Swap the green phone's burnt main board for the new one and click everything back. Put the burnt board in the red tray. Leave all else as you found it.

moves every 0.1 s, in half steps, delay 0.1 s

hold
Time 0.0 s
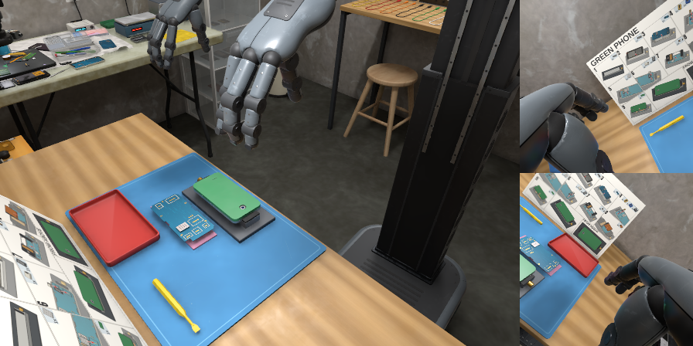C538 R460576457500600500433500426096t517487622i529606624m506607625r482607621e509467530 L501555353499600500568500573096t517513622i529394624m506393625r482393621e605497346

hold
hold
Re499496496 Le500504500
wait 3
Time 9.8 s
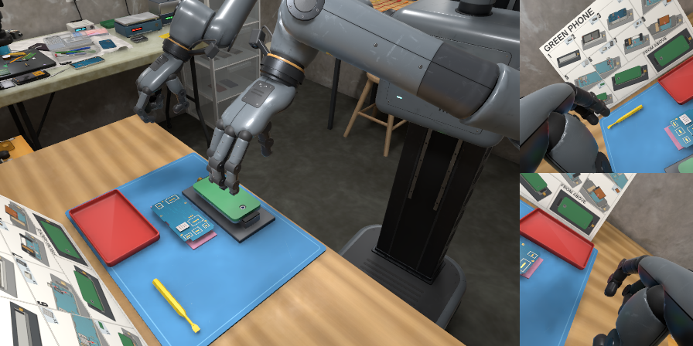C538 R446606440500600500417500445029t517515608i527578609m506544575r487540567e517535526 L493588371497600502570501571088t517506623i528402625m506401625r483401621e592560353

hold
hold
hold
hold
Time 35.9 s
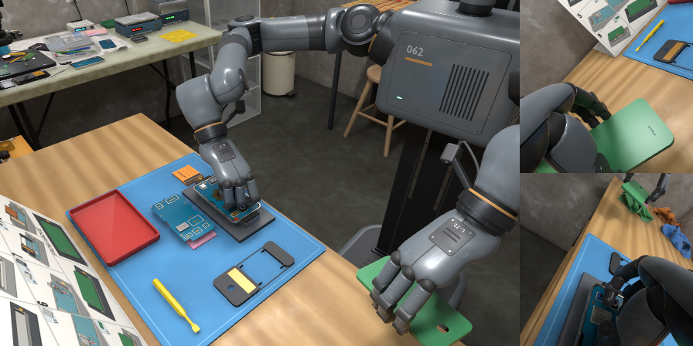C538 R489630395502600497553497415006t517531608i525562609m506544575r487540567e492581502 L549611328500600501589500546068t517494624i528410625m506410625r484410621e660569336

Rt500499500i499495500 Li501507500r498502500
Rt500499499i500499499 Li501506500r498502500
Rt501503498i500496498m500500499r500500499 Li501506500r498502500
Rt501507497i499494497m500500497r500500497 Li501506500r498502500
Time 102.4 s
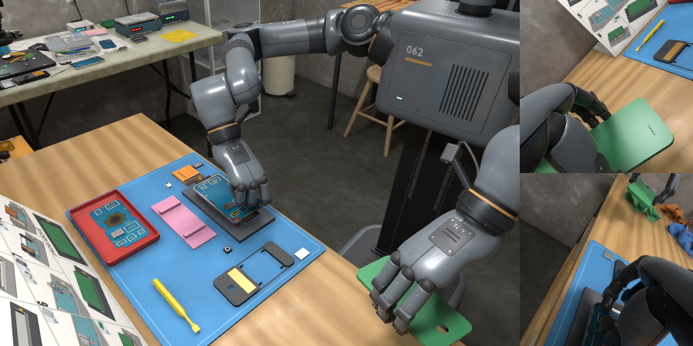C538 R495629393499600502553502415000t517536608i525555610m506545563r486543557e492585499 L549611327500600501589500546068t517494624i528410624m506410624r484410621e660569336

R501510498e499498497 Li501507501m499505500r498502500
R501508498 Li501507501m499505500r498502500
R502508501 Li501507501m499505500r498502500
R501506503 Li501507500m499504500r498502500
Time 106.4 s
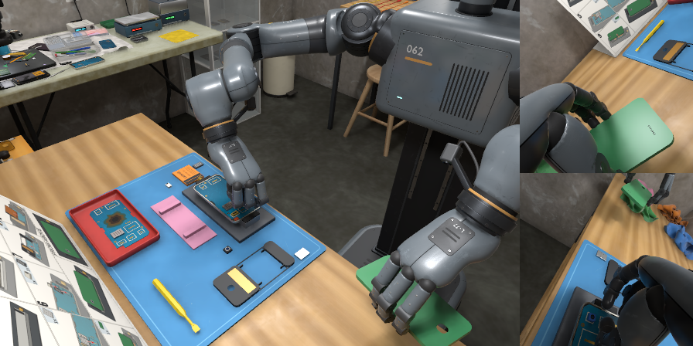C538 R493626392498600502553502415001t517534608i525559609m506544575r487540567e491584498 L549611328500600501589500546068t517494624i528410625m506410624r484410621e660569336

Li502507500m499505500r498502500
Li502507500m499504500r498502500
Li502507501m499504500r498502500
R501504503 Li501507501m499504500r498502500
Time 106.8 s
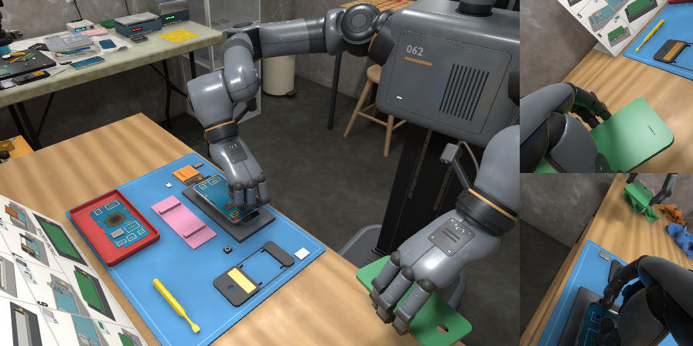C538 R494627392499600502553502415001t517534607i525559609m506544575r487540567e491584498 L549611327500600501589500546068t517494624i527410625m506410625r484410621e660569336

R502510504 Li501507501m499505500r498502500
R505514503500498500500 Li502507500m499505500r498502500
R507514504 Li502507500m499505500r498502500
R505510503 Li502507500m499504500r498502500
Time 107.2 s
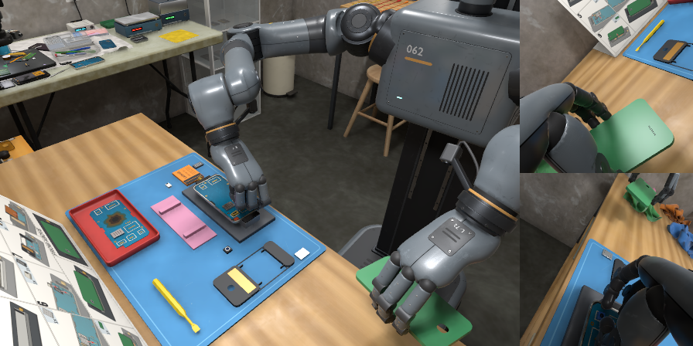C538 R494629393499600502553502415001t517534607i525559609m506544575r487540567e492585498 L549611327500600501589500546068t517494624i527410625m506410625r484410621e660569336

Li502507500m499504499r498502500
Li502507500m499504499r498502500
Li502507500m499504499r498502500
Rt500501500 Li502507500m499504500r498502500
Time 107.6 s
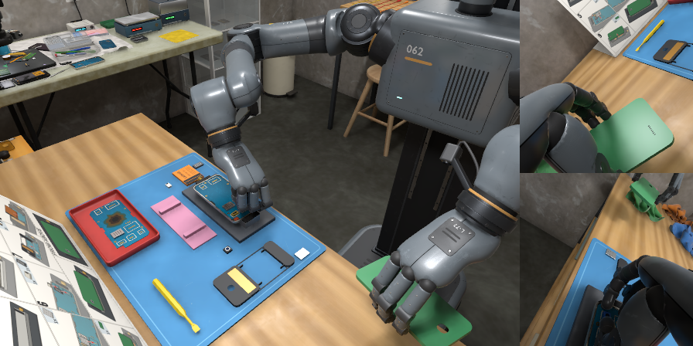C538 R495630393499600502554502416001t517534607i525559609m506544575r487540567e492585499 L549611327500600501589500546068t517494624i527410625m506410624r484410621e660569336

Rt500505500i499495500 Li502507500m499504500r498502500
Li502507500m499504500r498502500
Rt500504500i499495500 Li501507501m499505500r498502500
Rt501501499i500498498 Li501507501m499505500r498502500
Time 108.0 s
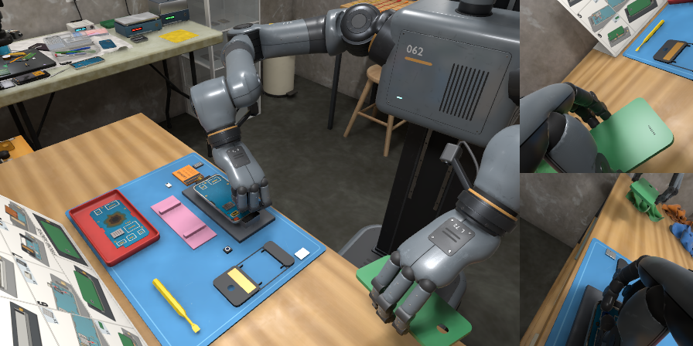C538 R495630393499600502554502416000t517536608i525556610m506544575r487540567e492585499 L549611327500600501589500546068t517494624i528410625m506410624r484410621e660569336

Rt501504497i500495496m500500498r500500498 Li501507501m499505500r498502500
Rt501508495i499492494m500500497r500500497 Li501507500m499504500r498502500
Rt501509496m500500497r500500497 Li502507500m499504500r498502500
Ri499491495m500500497r500500497 Li502507500m499504500r498502500
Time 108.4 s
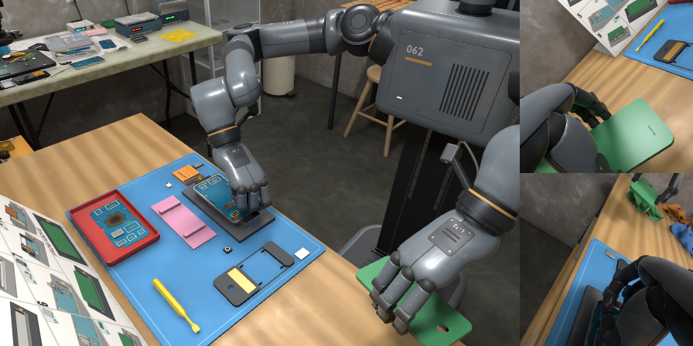C538 R495630393499600502554502416000t517536607i525556609m506544572r487540564e492585499 L549611327500600501589500546068t517494624i527410625m506410625r484410621e660569336

Rm500500497r500500497 Li502507501m499505500r498502500
Rm500500497r500500497 Li502507501m499505500r498502500
Rm500500497r500500497 Li501507501m499505500r498502500
R500492500 Li502507500m499504500r498502500
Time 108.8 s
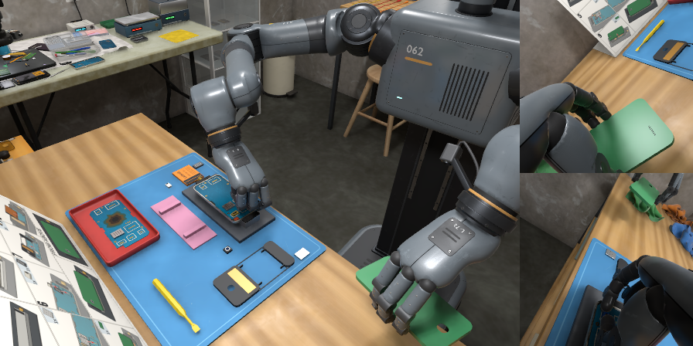C538 R495630393499600502554502416000t517536608i525556609m506544568r487541560e492585499 L549611327500600501589500546068t517494624i527410625m506410625r484410621e660569336

R500480500m500500497r500501497 Li502507500m499504500r498502500
R500482500 Li502507500m499504500r498502500
R502500501m500500497r500501498 Li502507500m499505499r498502500
R502510501 Li502507500m499505499r498502500
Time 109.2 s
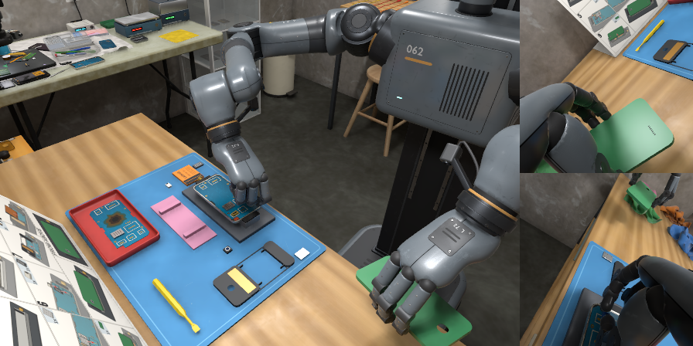C538 R495628393498600502554502416000t517536608i525556609m506544565r487542557e492584499 L549611327500600501589500546068t517494624i527410625m506410625r484410621e660569336

R502506501500502500500 Li502507500m499504499r498502500
R500500500m500501499r500501499 Li502507500m499504500r498502500
Li502507500m499504500r498502500
Li502507500m499504500r498502500
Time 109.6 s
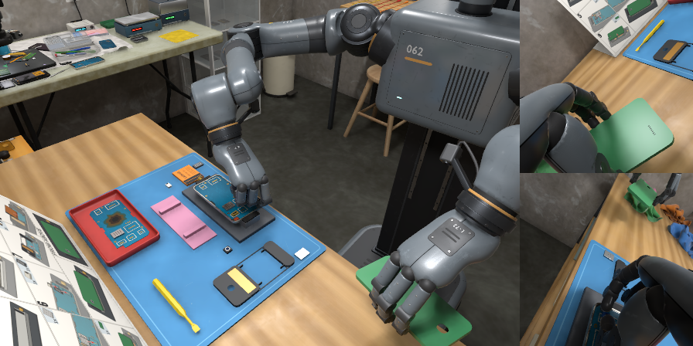C538 R495629393499600502553502415000t517536608i525556609m506544563r486542557e492584499 L549611327500600501589500546068t517494624i528410625m506410624r484410621e660569336

R501502498 Li502507501m499505500r498502501
R501506498 Li501507501m499505500r498502501
R501508498 Li501507501m499505500r498502500
R500508500 Li502507500m499504500r498501500
R500508500 Li502507500m499504500r498501500
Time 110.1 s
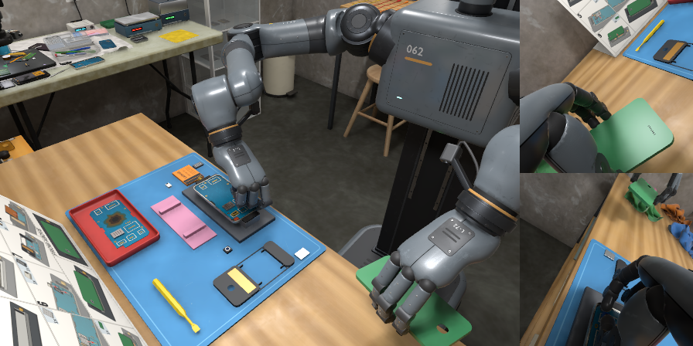C538 R495630393499600502553502415000t517536608i525556609m506545563r486543556e492585499 L549611327500600501589500546068t517494624i527410625m506410625r484410621e660569336

R499506502 Li502507500m499505500r498501500
R499506502 Li502507501m499505500r498501500
Li502507501m499505500r498501500
Li502507501m499505500r498502500
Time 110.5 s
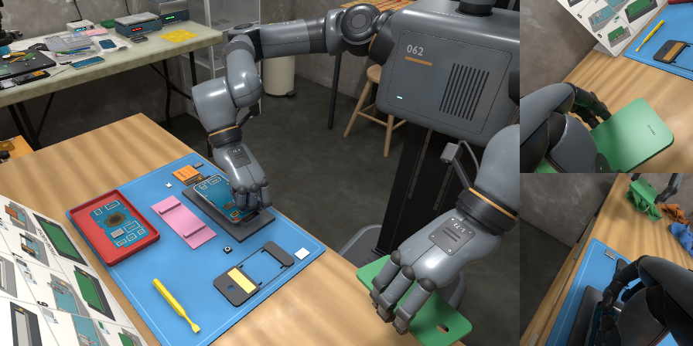C538 R495630393498600502553502415000t517536608i525556609m506545563r486543556e492585499 L549611328500600500589500546068t517494624i528410625m506410625r484410621e660569336

Li502507500m499505500r498502500
Li502507500m499505500r498502500
Rt501504498i500496498 Li502507500m499504500r498502500
R500502500t500499500i500499500 Li502507500m499504499r498502500
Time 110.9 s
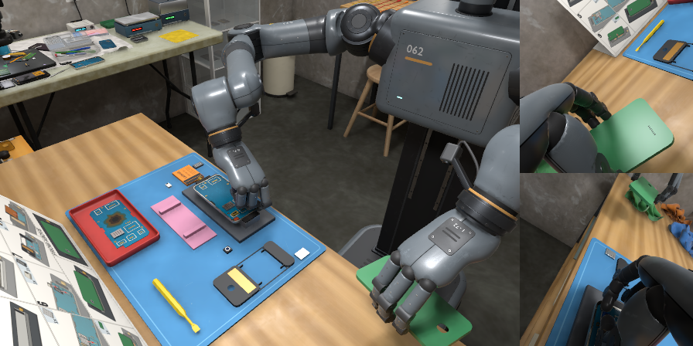C538 R495630393498600502553502415000t517536607i525556609m506545563r486543556e492585499 L549611328500600500589500546068t517494624i527410625m506410625r484410621e660569336

R500500500i500501500 Li502507500m499505499r498502500
R500498500t500498500i500502500 Li502507500m499504499r498502500
R498490496t500497500i500503500 Li502507500m499504500r498502500
R495480490t500496500i500505500m500500501r500500501 Li502507500m499504500r498502500
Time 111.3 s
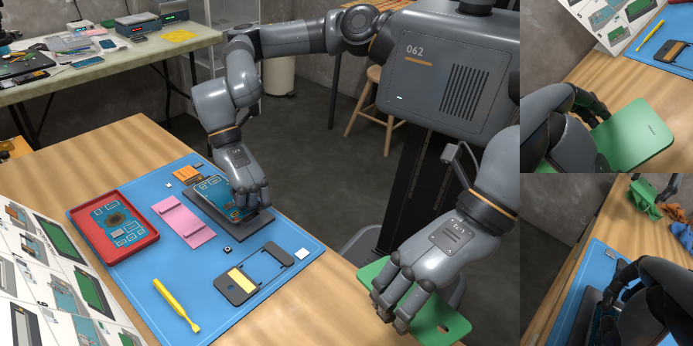C538 R495630393499600502553502415000t517535607i525557609m506545563r486543556e492585499 L549611327500600501589500546068t517494624i527410625m506410624r484410621e660569336

R486478468m500499505r500499505 Li502507500m499504500r498502500
R472484441t500499500m500500506e488504434 Li501507501m499505500r498502500
R463494422m500500506r500499505 Li501507501m499505500r498502500
R458500414m500500506r500499505 Li501507501m499505500r498502500
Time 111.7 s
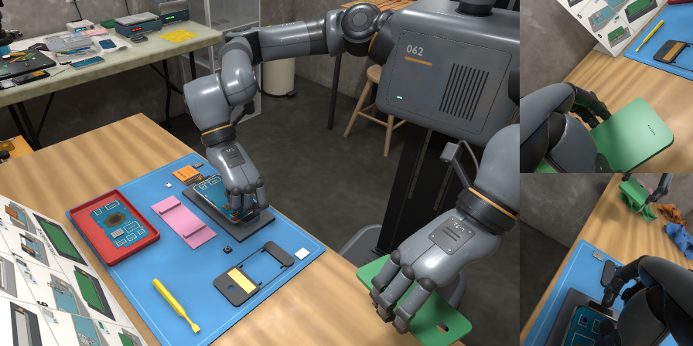C538 R492627386499600502553502415004t517532607i525561609m506544568r487542560e490585491 L549611328500600500589500546068t517494624i528410625m506410624r484410621e660569336

R463512422m500500505r500499505 Li501507500m499504500r498502500
R472528439 Li502507500m499504500r498502500
R483536462m500500502 Li502507500m499504500r498502500
R493534484 Li502507501m499505500r498502500
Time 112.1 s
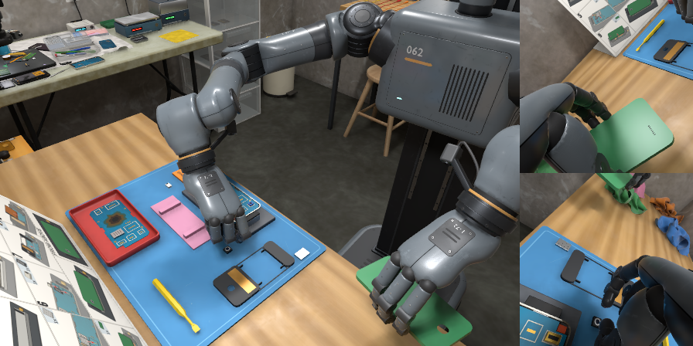C538 R484629370499600503553503415004t517532607i525561609m506544574r487541566e491588473 L549611327500600500589500546068t517494624i527410625m506410625r484410621e660569336

R497524498499500502500 Li501507501m499505500r498502500
Li501507501m499505500r498502500
Li502507500m499504500r498502500
Li502507500m499504500r498502500
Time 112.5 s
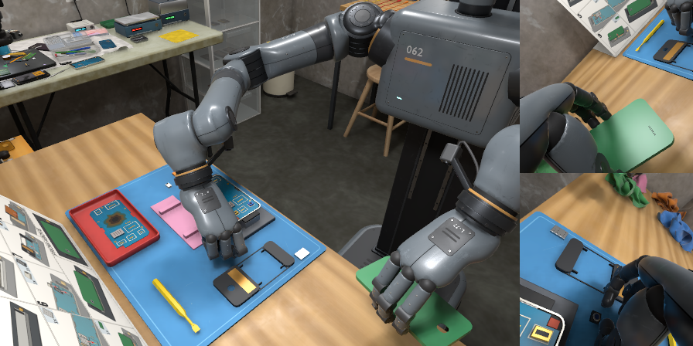C538 R483634368498600502553503415004t517532607i525561609m506544575r487541566e491590471 L549611328500600500589500546068t517494624i527410625m506410625r484410621e660569336

Li502507500m499504500r498502500
R503504502500498500500 Li502507500m499505499r498502500
R505510503500496500500 Li502507500m499505499r498502500
R506514506500494500500 Li502507500m499504499r498502500
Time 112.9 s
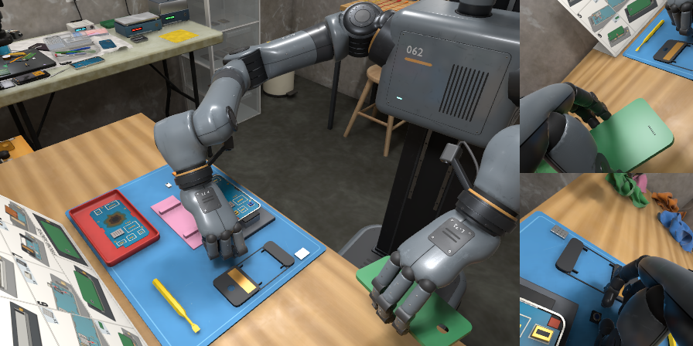C538 R483635368498600502554503416004t517532607i525561609m506544575r487541566e492591471 L549611327500600501589500546068t517494624i527410625m506410625r484410621e660569336

R506514506500494500500 Li502507500m499504500r498502500
R506510506 Li502507500m499504500r498502500
R503506502 Li502507500m499504500r498502500
Li501507501m499505500r498502500
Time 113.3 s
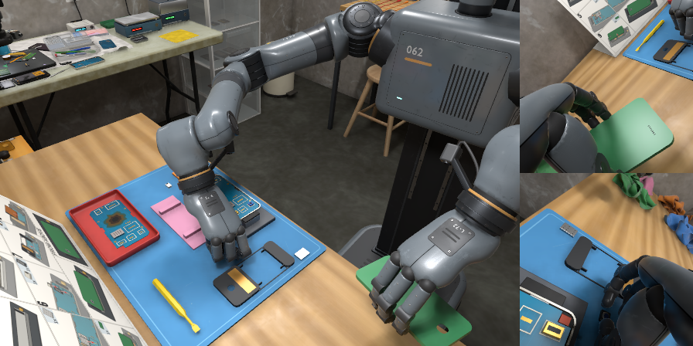C538 R485637369498600502556503417004t517532607i525561609m506544575r487541566e492592472 L549611327500600501589500546068t517494624i528410624m506410624r484410621e660569336

Li501507501m499505500r498502500
Ri500499500 Li501507501m499504500r498502500
Rt500505500i499495500 Li502507500m499504500r498502500
Li502507500m499504500r498502500
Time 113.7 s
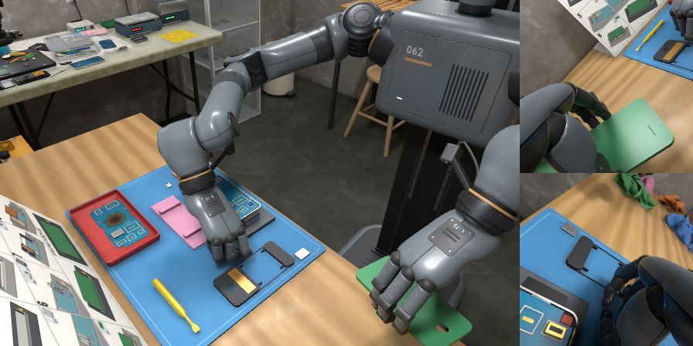C538 R485638369498600502556503417004t517532607i525561609m506544575r487541566e492592472 L549611327500600501589500546068t517494624i528410625m506410625r484410621e660569336

Ri499495499 Li502507500m499505500r498502500
Rt501500499i500498498 Li502507501m499505500r498502501
Rt501502498i500496497m500500498r500500499 Li502507501m499504500r498502501
Rm500500497r500500497 Li502507501m499504500r498502500
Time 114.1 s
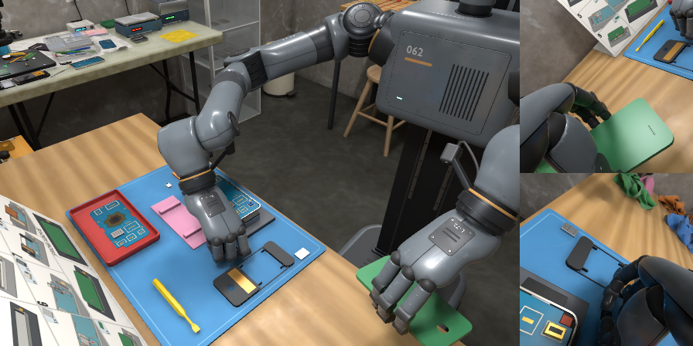C538 R485637369498600502556503417000t517534608i525558610m506544575r487541566e492592472 L549611328500600501589500546068t517494624i528410625m506410625r484410621e660569336

Rt501504498i500496498m500500497 Li502507500m499505500r498501500
Rt501505498i500495498m500500497r500500497 Li502507500m499505500r498501500
Rm500500497r500500497 Li502507500m499505500r498501500
Rt501506498i500494497m500500497 Li502507500m499504499r498501500
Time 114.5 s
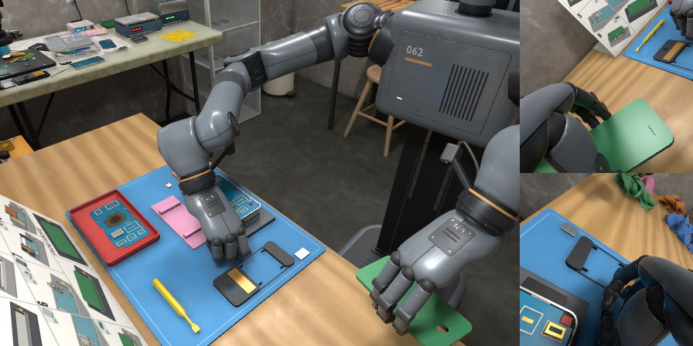C538 R485637369498600502556503417000t517534607i525557609m506544571r487541563e492592472 L549611327500600501589500546068t517494624i527410625m506410625r484410621e660569336

Li502507500m499504499r498501500
Rt501507497i499493496m500500497r500501498 Li502507500m499504499r498502500
R500498500 Li502507500m499505500r498502500
Rt501509497i499492496m500500497r500501498 Li502507500m499505500r498502500
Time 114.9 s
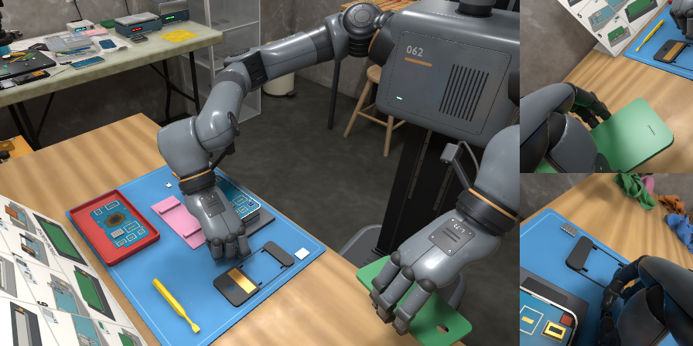C538 R485637369498600502556503417000t517534607i525557609m506544567r487541560e492592472 L549611327500600501589500546068t517494624i528410625m506410624r484410621e660569336

Li501507500m499504500r498502500
R500482500t501510496i499491495m500501498r500501498 Li501507501m499504500r498502500
R501456503 Li501507501m499504500r498502500
R507446523 Li501507501m499505500r498502500
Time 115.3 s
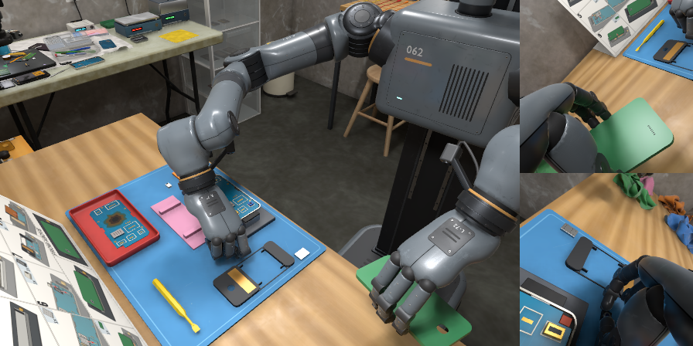C538 R484635369498600502556503417000t517535608i525558610m506545565r487542558e491590472 L549611327500600501589500546068t517494624i528410625m506410624r484410621e660569336

R517454553500502500500e490474559 Li501507500m499505500r498502500
R525472576501504498500 Li501507500m499505500r498502500
R528490585501506498500 Li502507500m499504500r498502500
R525506571 Li501507501m499504500r498502500
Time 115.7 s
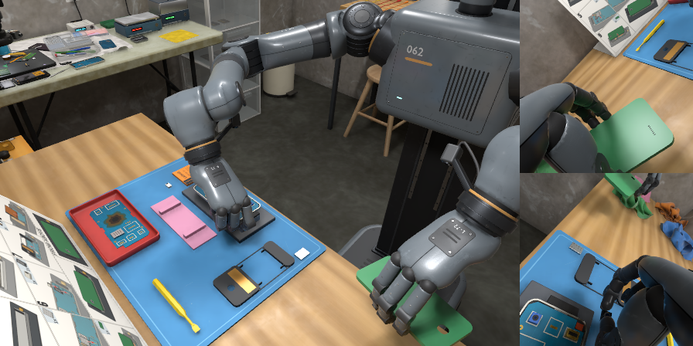C538 R488627378498600502555503417000t517535608i525558610m506545564r486543557e490586483 L549611327500600501589500546068t517494624i527410625m506410625r484410621e660569336

R515514544 Li501507501m499504500r498502500
R507512523 Li501507501m499505500r498502500
Li502507500m499505500r498502500
Li502507500m499505500r498502500
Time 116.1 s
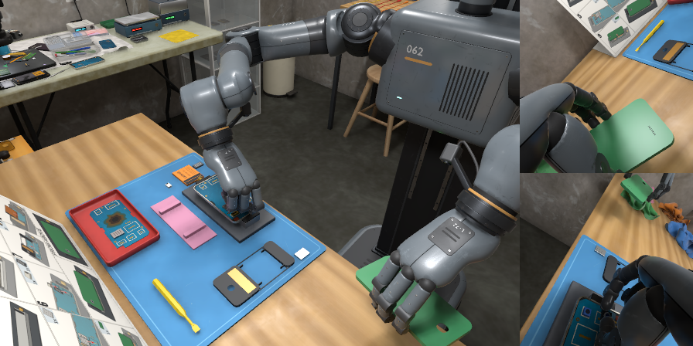C538 R491629389498600502554503416000t517535608i525558610m506545564r486543557e491585495 L549611328500600501589500546068t517494624i527410625m506410625r484410621e660569336

Li502507500m499504500r498502500
Li502507500m499504499r498502500
R500504500 Li502507500m499504499r498502500
R500508500500502500500 Li502507500m499504499r498502500
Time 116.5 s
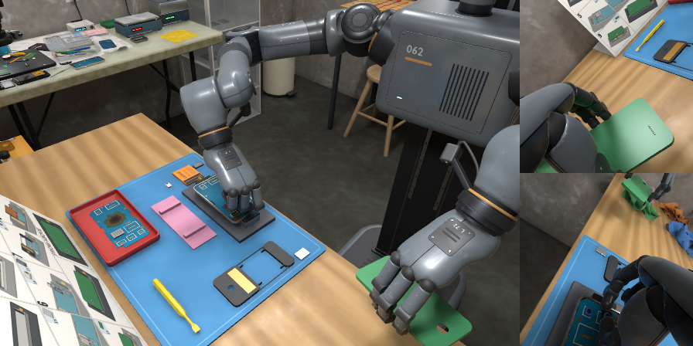C538 R491629389499600502554503416000t517535608i525558610m506545564r486543557e491585495 L549611327500600501589500546068t517494624i527410625m506410624r484410621e660569336

R500508500 Li502507500m499504500r498502500
R501508498 Li502507500m499504500r498502500
R500508500 Li501507500m499504500r498502500
R499506502 Li501507501m499505500r498502500
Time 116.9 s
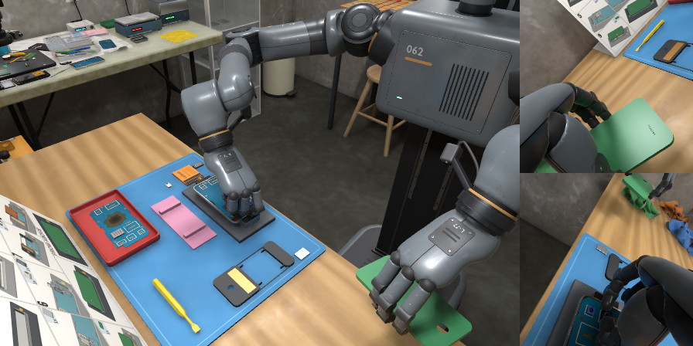C538 R491630389499600502553503415000t517534608i525558609m506545564r486543557e491586495 L549611328500600500589500546068t517494624i528410624m506410624r484410621e660569336

R499508502 Li501507501m499505500r498502500
Li501507501m499504500r498502500
Li501507500m499504500r498502500
Li502507500m499504500r498502500
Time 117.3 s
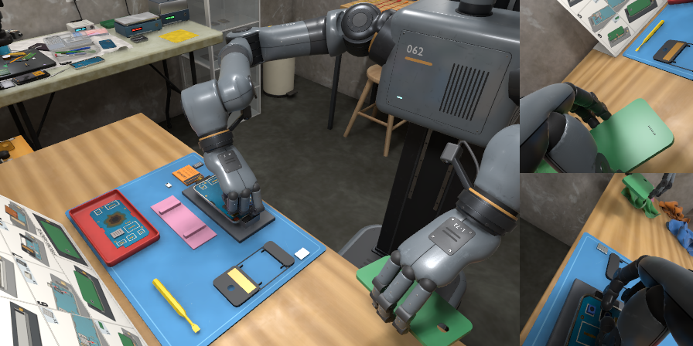C538 R491630390499600502553503415000t517535607i525558610m506545564r486543557e491586495 L549611328500600500589500546068t517494624i527410625m506410625r484410621e660569336

Rt502509496m500500499r500500499 Li502507500m499505500r498502500
R500504500t501504498i500495498 Li502507501m499505500r498502500
Rt500499500i500500501m500500501r500500501 Li502507501m499504500r498502500
R499500502i500501500m500500501r500500501 Li501507501m499504500r498502500
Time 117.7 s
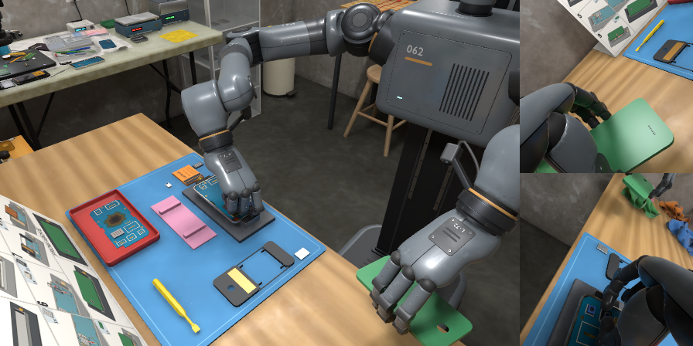C538 R491630389499600502553503415001t517534607i525557610m506545564r486543557e491586495 L549611328500600501589500546068t517494624i528410625m506410625r484410621e660569336

R499498502t500498500i500503500 Li502507500m499505500r498502500
R501492498t500497500i500503500 Li502507500m499505500r498502500
R507480492t500496500i500504500 Li502507500m499505500r498502500
R523478477498500499500i500504499m500499505r500498504 Li502507500m499504499r498502500
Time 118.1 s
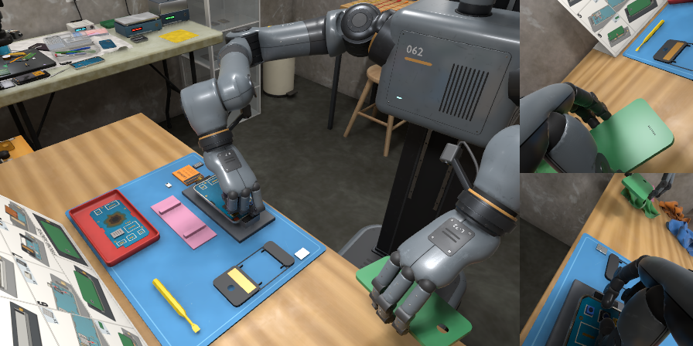C538 R492628389499600503553503415005t517531607i525561610m506545564r486543558e491585494 L549611328500600501589500546068t517494624i527410625m506410625r484410621e660569336

R545484457m500500506r500499505 Li502507500m499504499r498502500
R558492442497500498500m500500506r500499505 Li502507500m499504499r498502501
R565496434m500500505r500499505 Li502507500m499504500r498502501
R568500434496500500500m500499504r500499504e500512446 Li502507500m499504500r498502500
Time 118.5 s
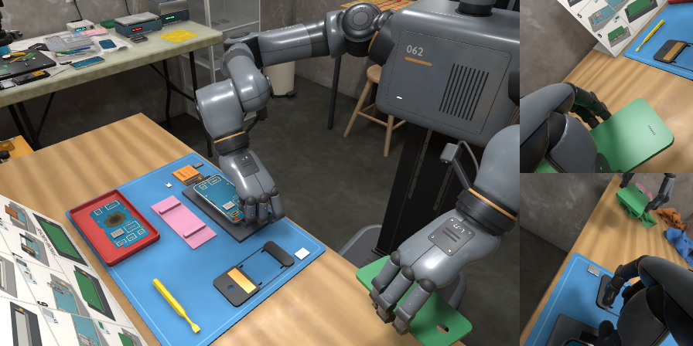C538 R501626379500600501553501415008t517530607i525564609m506545571r487541563e490587488 L549611327500600500589500546068t517494624i527410625m506410624r484410621e660569336

R570502435496500500500m500499503 Li502507500m499504500r498501500
R559514445497500498500 Li502507501m499505500r498501500
R545530457497500498500 Li501507501m499505500r498501500
R524538475 Li501507501m499505500r498501500
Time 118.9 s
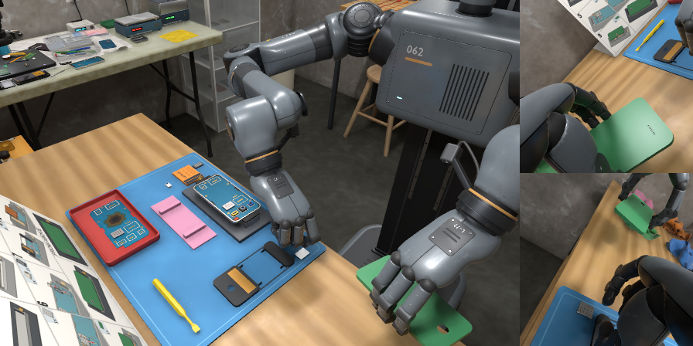C538 R516629366501600499553498415008t517529607i525564609m506544575r487540566e492592474 L549611327500600500589500546068t517494624i528410625m506410624r484410621e660569336

R510532492 Li502507500m499505500r498501500
R503522499 Li502507500m499504500r498502500
Li502507500m499504500r498502500
Li502507501m499505500r498502500
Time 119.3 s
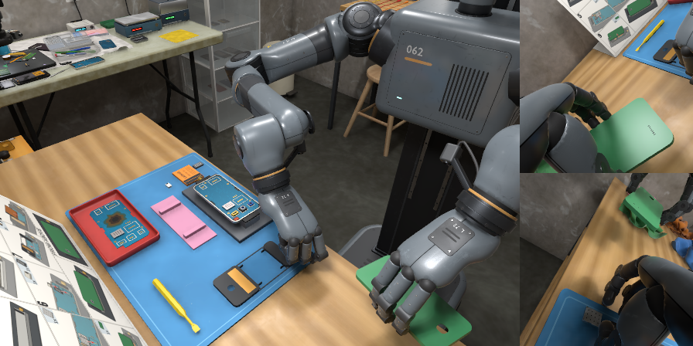C538 R517634364501600498553498415008t517529607i525564609m506544575r487540566e493594473 L549611328500600500589500546068t517494624i528410625m506410625r484410621e660569336

Li501507501m499505500r498502500
Li501507501m499505500r498502500
R502504501 Li502507500m499504500r498502500
R505510503500502500500 Li502507500m499504500r498502500
